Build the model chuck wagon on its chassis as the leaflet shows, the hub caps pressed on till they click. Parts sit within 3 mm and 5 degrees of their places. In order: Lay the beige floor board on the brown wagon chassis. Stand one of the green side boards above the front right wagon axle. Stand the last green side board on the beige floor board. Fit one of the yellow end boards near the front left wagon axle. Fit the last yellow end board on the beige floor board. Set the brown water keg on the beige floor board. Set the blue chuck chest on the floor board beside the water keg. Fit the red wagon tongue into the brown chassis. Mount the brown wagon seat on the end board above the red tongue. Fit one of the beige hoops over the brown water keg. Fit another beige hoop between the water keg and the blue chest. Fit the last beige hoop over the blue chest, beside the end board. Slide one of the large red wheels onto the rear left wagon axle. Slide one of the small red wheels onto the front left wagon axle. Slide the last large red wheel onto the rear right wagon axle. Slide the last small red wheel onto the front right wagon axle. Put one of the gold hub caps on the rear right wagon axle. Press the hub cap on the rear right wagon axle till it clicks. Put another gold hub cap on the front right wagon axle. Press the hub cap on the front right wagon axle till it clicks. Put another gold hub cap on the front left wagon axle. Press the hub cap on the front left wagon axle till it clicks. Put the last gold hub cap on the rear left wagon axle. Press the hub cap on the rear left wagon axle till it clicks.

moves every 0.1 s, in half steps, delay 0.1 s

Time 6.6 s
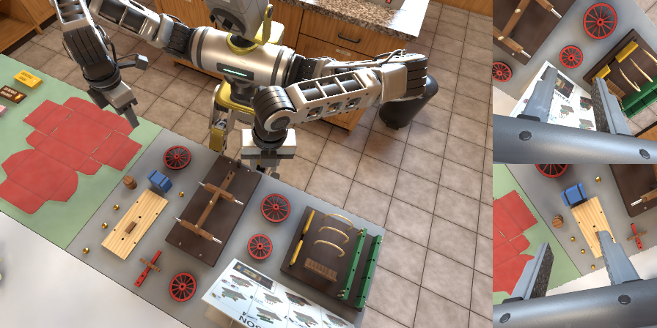C562 R422648356500600500565500424050e391599420 L514652323500600500599500515037e579602353

R481562464500564500500e490522472 L574560460500438500500e557550495
R481564464500566500500e490524472 L574560460500438500500e555558496
R482564465499566502500e491526470 L573558462498438499500e550556500
R482564465499566502500e489532469 L573560462499438497500e547558501
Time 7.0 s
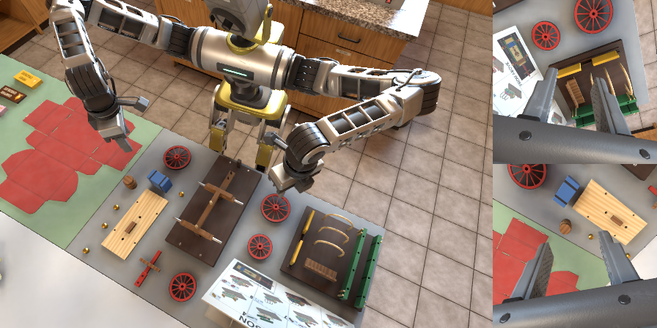C562 R418663348500600501520501402050e389605413 L530666315500600499581501559037e592614353

R482562465498566499500e491532470 L573560462501438498500e545562501
R482564465498564499500e496528470 L574558460500438500500e540560506
R481564467500564500500e494534469 L574558460500438500500
R481564467500566500500e497534469 L574560460498438499500e530548512
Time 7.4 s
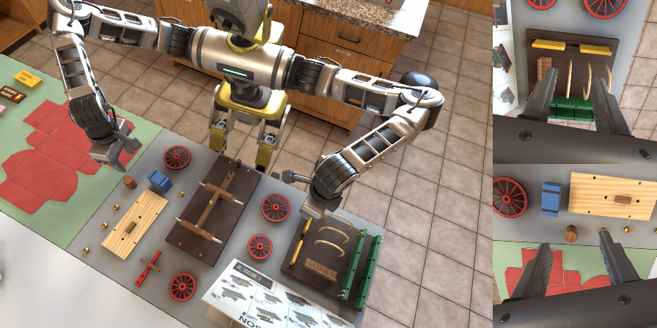C562 R414677340500600500471501404050e388612406 L547679306500600500544500590037e601627354

R482564465499566502500e498536470 L573560462498438499500
R482564465499564502500e499538468 L574560460500438500500
R482564465498564499500 L573558462500438500500e515536506
R481564467498566499500e503536470 L569556465501442498500
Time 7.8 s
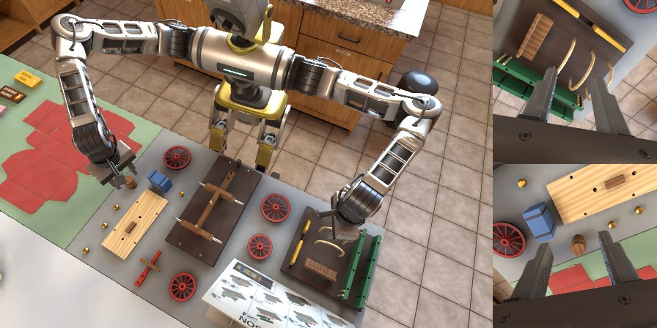C562 R410691332500600500428500430050e388620399 L563692298500600500498500600037e605636356

R481564467500566500500e503544470 L564552466498448499500
R481564467500564500500e506544467 L546538475498460499500
R481564467499564502500 L531524485500474500500
R483566468499566502500e511548467 L515510492500488500500
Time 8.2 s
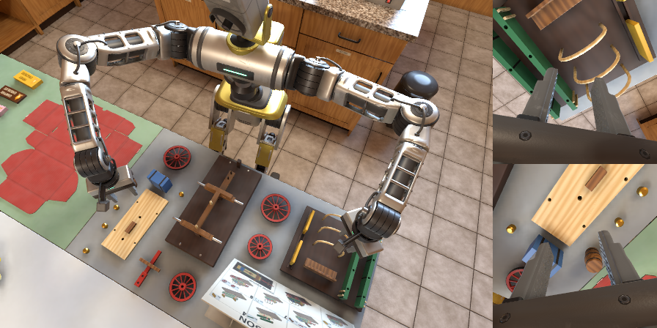C562 R406706325500600500404500473050e390629392 L574701292500600500467500594037e606639356

R485566469500566500500
R482566470498564499500
R484566471497564501500
R487564474499558502500
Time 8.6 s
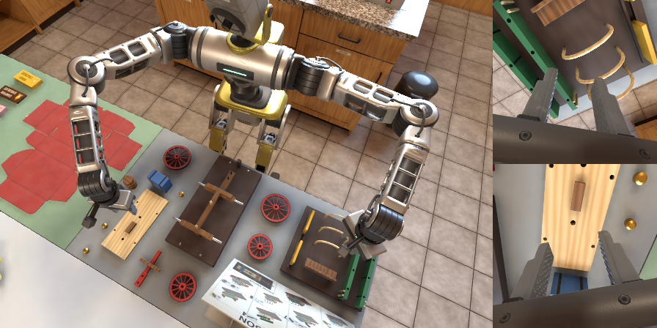C562 R403721318500600500403500523050e394640385 L575701292500600500465500594037e606639357

R490558481500548500500
R495544488500534500500
R497528494500518500500
R499512497
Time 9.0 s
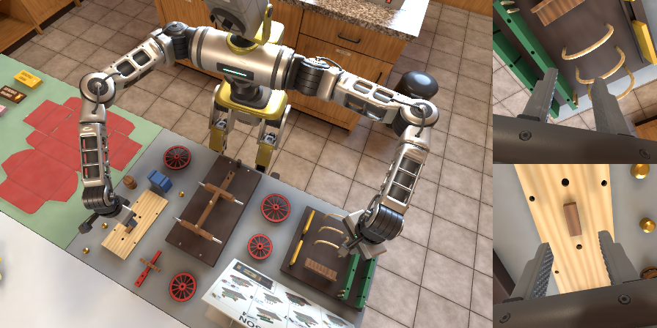C562 R401731315500600501412500548050e397647381 L574701292500600500466500594037e606639357

hold
R500500500499500502500
hold
R500500500500500500500
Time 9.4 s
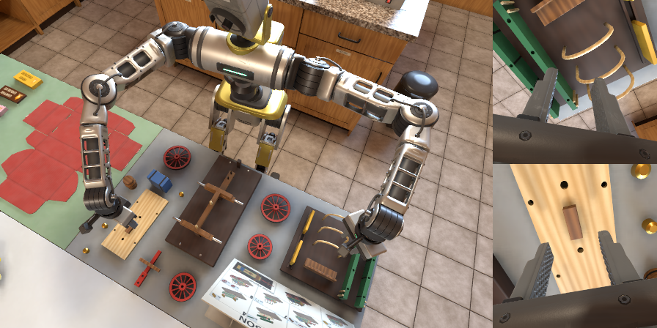C562 R401731315500600500413500549050e397647381 L574701292500600500466500594037e606639357

R500502500
R500510500
R500522500
R500538500
R500546500
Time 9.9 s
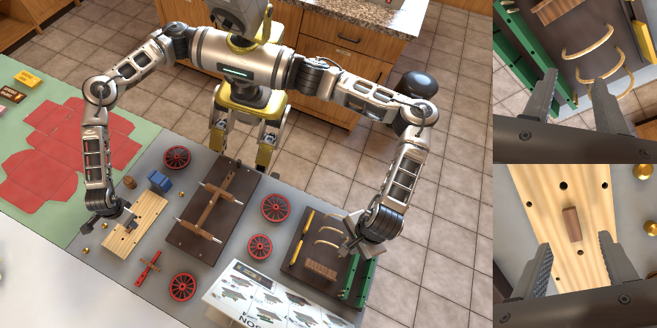C562 R401735315500600500413500549050e398650380 L574701292500600500466500594037e606639357

R500540500
R500526500
R500512500
R500504500
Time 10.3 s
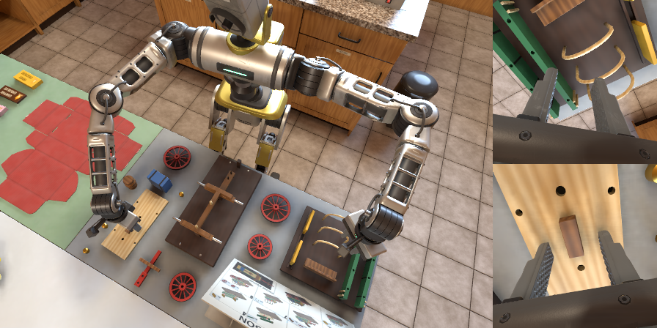C562 R401742315500600500413500549050e400655380 L574701292500600500466500594037e606639357

hold
hold
R500500500500500500460
R500500500500500500460
R500500500500500500469
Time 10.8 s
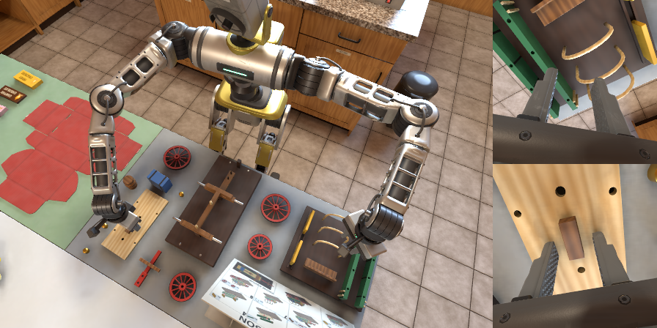C562 R401742315500600500413500549015e400655380 L574701292500600500466500594037e606639357

hold
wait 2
R500494500
R500486500
R501462498
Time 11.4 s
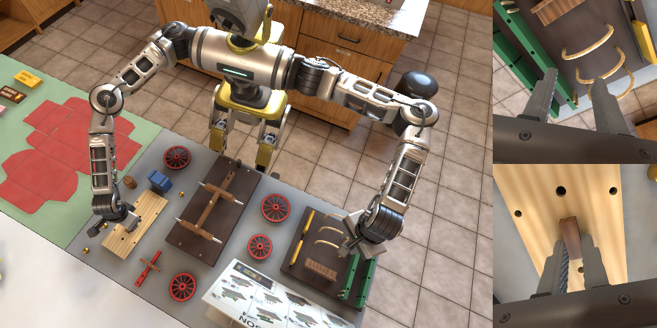C562 R401741315500600500413500549015e399654380 L574701292500600500466500594037e606639357

R507432499
R513404500
R524388502500498500500
R539384503e499424511
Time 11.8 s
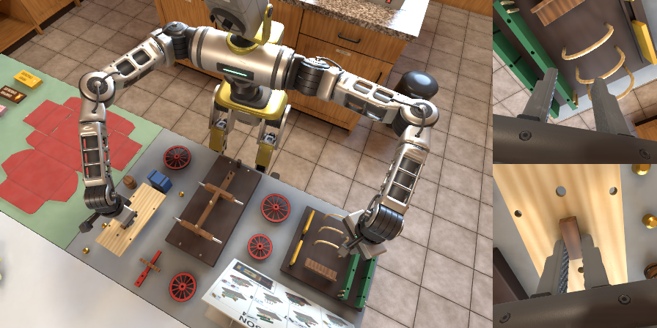C562 R404722315500600500412500548015e396641382 L574701292500600500466500594037e606639357

R554388504501498498500e507430508
R571398504e516438504
R586412506e525444500
R599426506500498500500e533450493
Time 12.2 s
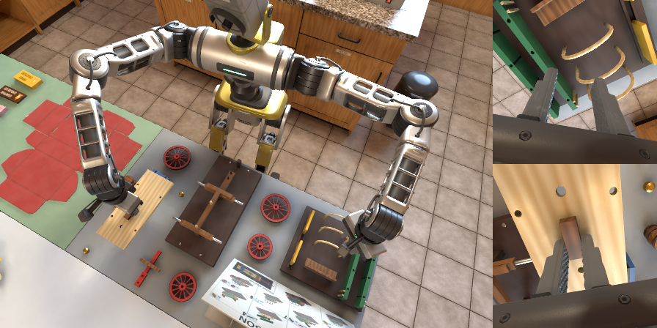C562 R419700316500600500412500547015e399627384 L574701292500600500466500594037e606639357

R610442507
R616464508500498500500
R621484508 L500502500
R619508508501498498500
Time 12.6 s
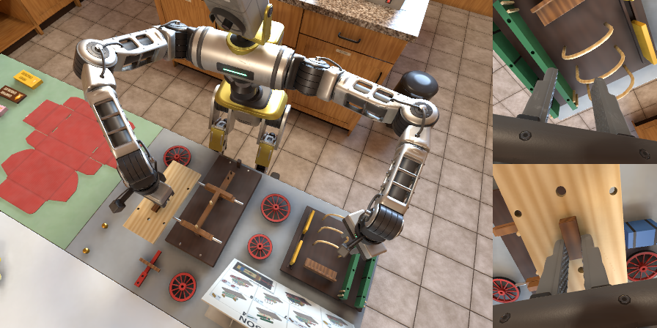C562 R445691319500600500411500546015e410620380 L574701292500600500466500594037e606639356

R613536506
R593560505500498500500
R566574504500498500500
R538570502
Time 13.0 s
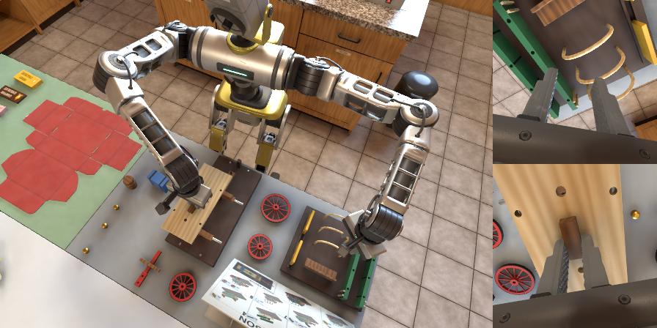C562 R465703320500600500411500545015e421625373 L575701292500600500466500594037e606639356

R515550501
R504526500
hold
hold
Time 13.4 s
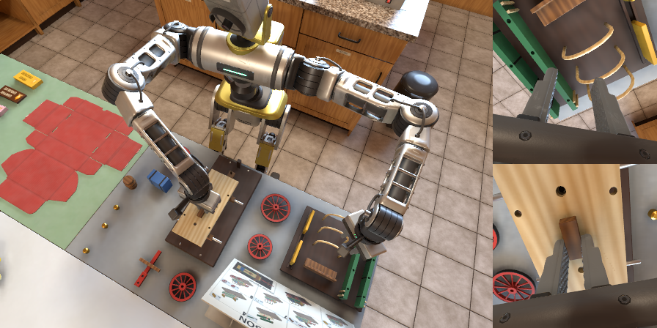C562 R467710320500600500411500545015e423629371 L574701292500600500466500594037e606639356

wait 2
R500500500
R500504500
R500508500
R500508500
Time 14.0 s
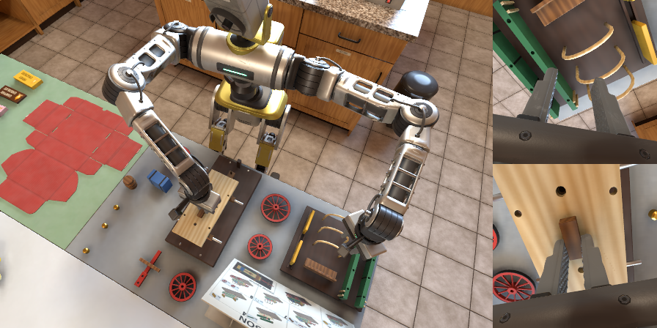C562 R467711320500600500411500545015e423629371 L574701292500600500466500594037e606639356

R500510500
R500510500
R500510500500498500500
R500510500
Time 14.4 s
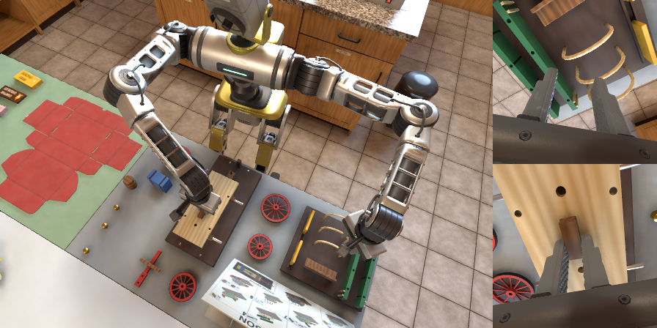C562 R467713320500600500411500545015e423631370 L574701292500600500466500594037e606639356

R500510500
R500510500e504498500
R500510500
R500508500
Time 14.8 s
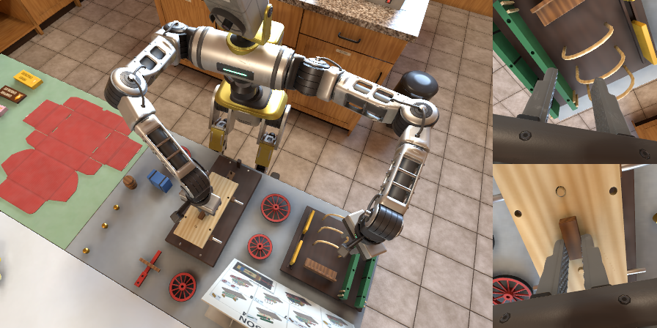C562 R467716320500600500410500544015e424631370 L574701292500600500466500594037e606639356

R500508500
hold
hold
R500502500500500500513 L513510493500490500500
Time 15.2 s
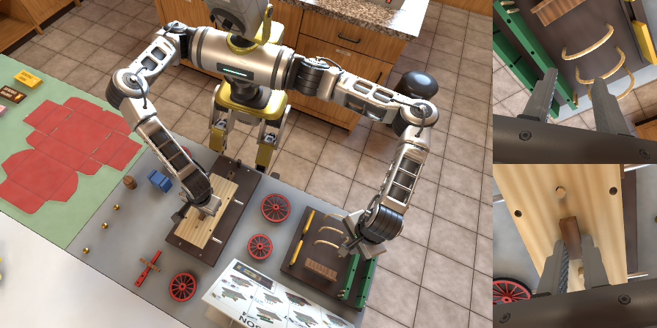C562 R467717320500600500410500544015e424632370 L574701292500600500466500594037e606639356

R500500500 L529522484500476500500e498514495
R499492502 L551538473500460500500
R496480503500496500500 L570552463498446499500
R482464508500488500500 L577562458498438499500
